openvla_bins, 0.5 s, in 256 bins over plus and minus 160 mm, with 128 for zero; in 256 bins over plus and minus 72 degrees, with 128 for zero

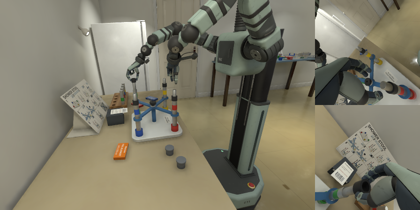R -161 -173 1020, 4 91 42, -99 9 -11, 25, tips 12 20 104, 20 57 105, 5 58 105, -9 36 47. L 88 -126 786, 7 92 39, 13 38 -92, 45, tips 13 -10 104, 20 -69 105, 5 -68 105, -8 -33 55. Base. Camera 521, -5 -92 -40

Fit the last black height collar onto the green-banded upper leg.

131 162 142 128 128 128 34 128 128 128 128 128 128 128 128 128 128 128 128 128 128 128 128 128 128 143 128 128 128 128 128 128 128 128 128 128 128 128 128 128 128
